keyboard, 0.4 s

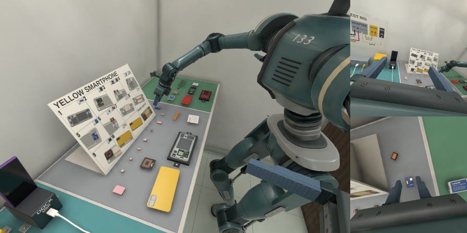R -76 501 851, -32 94 11, 33 1 94, 38. L 82 177 89, -84 7 54, 54 -5 84, 110. Base. Camera 546, 3 58 82, 100 -6 0

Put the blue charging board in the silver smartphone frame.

R> f23 s1 x4
